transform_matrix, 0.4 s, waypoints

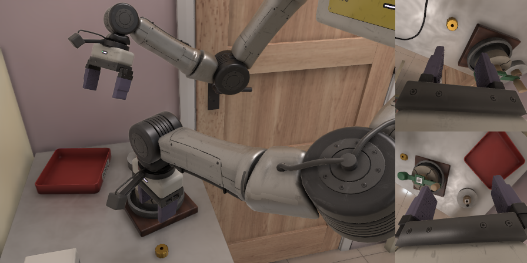R 565 -286 284, 37 29 -88, 61 -79 0, 94. L 507 3 141, 3 -12 -99, 40 -91 13, 53. Base. Camera 592 510 611, -28 -82 -51, -95 32 0
right matrix: 0.699 0.611 0.370 0.565 0.541 -0.791 0.286 -0.286 0.468 0.000 -0.884 0.284; gripper: 0.094
left matrix: 0.918 0.396 0.032 0.507 0.396 -0.910 -0.125 0.003 -0.020 0.127 -0.992 0.141; gripper: 0.053
base: 0.000 0.000 0.000

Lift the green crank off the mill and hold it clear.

right matrix: 0.699 0.611 0.370 0.565 0.541 -0.791 0.285 -0.286 0.467 0.001 -0.884 0.284
left matrix: 0.997 -0.057 0.056 0.502 -0.044 -0.975 -0.217 -0.028 0.067 0.214 -0.975 0.165
